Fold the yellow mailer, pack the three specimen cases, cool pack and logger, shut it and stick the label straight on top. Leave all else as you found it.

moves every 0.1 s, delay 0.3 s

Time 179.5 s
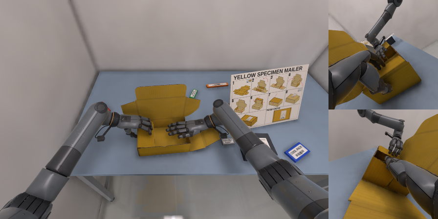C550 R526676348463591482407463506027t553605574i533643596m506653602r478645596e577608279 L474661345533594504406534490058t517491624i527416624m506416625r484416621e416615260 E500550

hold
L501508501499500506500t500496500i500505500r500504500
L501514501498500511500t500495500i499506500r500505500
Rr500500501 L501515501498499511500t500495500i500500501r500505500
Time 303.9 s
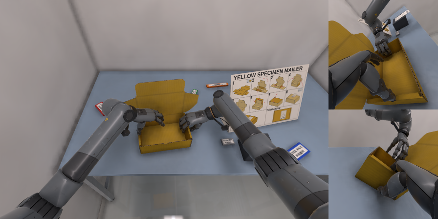C550 R527672358464593496408463490011t517533623i525559624m506561624r486563621e575604285 L484655349509600505410510457096t517511622i529394623m506393624r482393621e422617259 E500550

hold
Rt502510497i500497499m500499500
Rt502511497
hold
Rt502511497i500496499
Rt502512497
hold
R500500501t502512496
hold
Rt502513496
hold
Rt502513496
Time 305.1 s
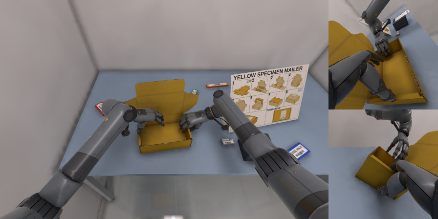C550 R527672358464593496407464490009t517534623i525559624m506560624r486562621e575604285 L484655349508600505410510457096t517511622i529394623m506393624r482393621e422617259 E500550

hold
Rt502514495
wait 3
Ri500495499
Rt502514495
Lt500496501
Rt502515494
hold
Ri500495498
Rt503516494
hold
Lt499496501
Ri500496499m500501500
Rt503516494
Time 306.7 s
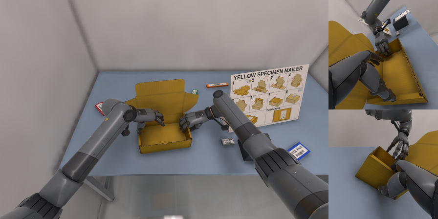C550 R527672358464593496407464490009t517534622i525559623m506561624r486562621e575604285 L484655349509600505410510457096t517511622i529394623m506393624r482393621e422617259 E500550

hold
R500501500t500501500i500503501m500496500r500495500
R500504499t500498501i500504501
R500505499t500497501m500496500r500500499
Rt501504500i500498500m500502500r500499500 Lt499497500
R501505500t501511497i499494498m500502499
R502505501t502516495i499492497m500500499r500499500 Lt499497500
R502506500i500494498m500497498r500497499 Lt499496501
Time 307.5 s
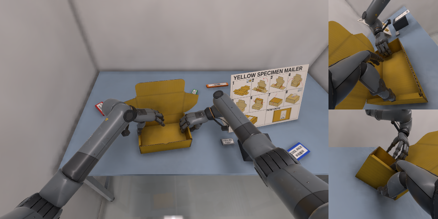C550 R527672358463593496408463490013t517531623i525561624m506559624r486561621e574604285 L484655349509599505410510457096t517511622i529394623m506393624r482393621e422617259 E500550

R501508500t502514496i500496499m500497499
R501509500t502513496i500497500r500498499
R501511500 Lt500496501
R501512500
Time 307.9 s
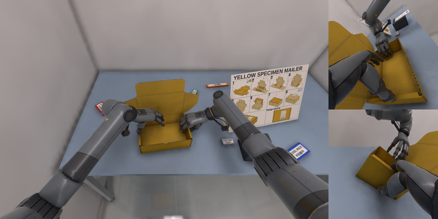C550 R527672358464593496407463490009t517533623i525558623m506558623r486560621e574604286 L484655349509599505410510457096t516511621i529394623m506393624r482393621e422617259 E500550

R501513500
R501514499 Lt501497501
Lt502497501
hold
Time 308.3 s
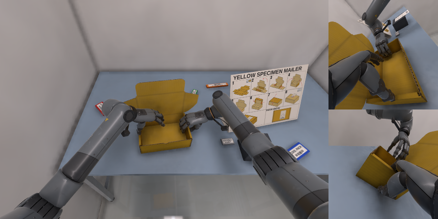C550 R528673359464593497407464490009t517534623i525559624m506558623r486560621e574604287 L484655349509599506410511458096t516510622i529394623m506393624r482393621e422617260 E500550

hold
Lt502497501
hold
Lt503497501
